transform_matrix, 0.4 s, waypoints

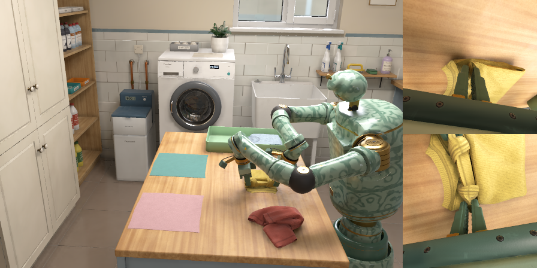R 428 114 31, 26 -24 -94, 5 -96 26, 8. L 547 121 33, -22 -27 -94, 4 -96 27, 7. Base. Camera 661 1519 778, 6 -93 -36, -100 -6 1
right matrix: 0.965 0.050 0.258 0.428 0.115 -0.964 -0.242 0.114 0.237 0.263 -0.935 0.031; gripper: 0.008
left matrix: 0.974 0.041 -0.225 0.547 -0.023 -0.962 -0.272 0.121 -0.227 0.270 -0.936 0.033; gripper: 0.007
base: 0.000 0.000 0.000

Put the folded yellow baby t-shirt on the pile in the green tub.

right matrix: 0.964 0.053 0.261 0.428 0.119 -0.963 -0.243 0.117 0.238 0.265 -0.934 0.034; gripper: 0.044
left matrix: 0.974 0.041 -0.223 0.547 -0.022 -0.961 -0.274 0.124 -0.226 0.272 -0.935 0.037; gripper: 0.044
